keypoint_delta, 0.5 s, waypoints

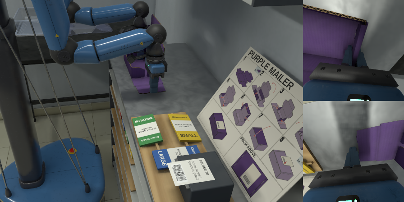R 33 612 1013, 1 100 -1, -28 2 96, 0. L -32 623 1335, 0 100 -1, -27 1 96, 14. Base. Camera 637, 2 55 84, 100 -4 0

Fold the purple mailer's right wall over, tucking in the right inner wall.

R496516505501500498502500498 L502511500500500489494501514 B500500500
